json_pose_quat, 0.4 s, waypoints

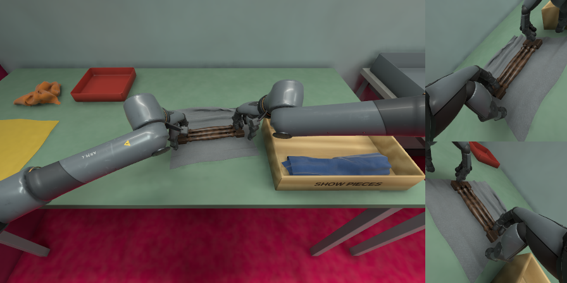R 601 -107 54, 0 0 -100, 85 53 0, 45, tips 17 16 124, 26 77 125, 6 77 125, -15 78 121. L 562 111 55, 0 -1 -100, -98 22 0, 47, tips 17 -15 124, 26 -78 125, 6 -78 125, -15 -79 121. Base. Head 0 49. Camera 128 0 534, 66 0 -75, 0 -100 0
{"right": {"position": [0.601, -0.107, 0.054], "rotation": [0.000, 0.486, 0.874, 0.000], "gripper": 0.045, "thumb": [0.017, 0.016, 0.124], "index": [0.026, 0.077, 0.125], "middle": [0.006, 0.077, 0.125], "ring": [-0.015, 0.078, 0.121]}, "left": {"position": [0.562, 0.111, 0.055], "rotation": [0.003, 0.626, -0.780, 0.003], "gripper": 0.047, "thumb": [0.017, -0.015, 0.124], "index": [0.026, -0.078, 0.125], "middle": [0.006, -0.078, 0.125], "ring": [-0.015, -0.079, 0.121]}, "base": [0.000, 0.000, 0.000], "head": [0.002, 0.849]}

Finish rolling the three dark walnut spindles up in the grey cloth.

{"right": {"position": [0.573, -0.114, 0.050], "rotation": [-0.004, 0.387, 0.922, 0.001], "gripper": 0.047, "thumb": [0.016, 0.015, 0.123], "index": [0.027, 0.077, 0.124], "middle": [0.006, 0.078, 0.125], "ring": [-0.016, 0.078, 0.121]}, "left": {"position": [0.531, 0.112, 0.052], "rotation": [0.006, 0.529, -0.848, 0.003], "gripper": 0.046, "thumb": [0.017, -0.015, 0.123], "index": [0.027, -0.078, 0.125], "middle": [0.006, -0.077, 0.125], "ring": [-0.015, -0.078, 0.121]}, "head": [0.003, 0.848]}
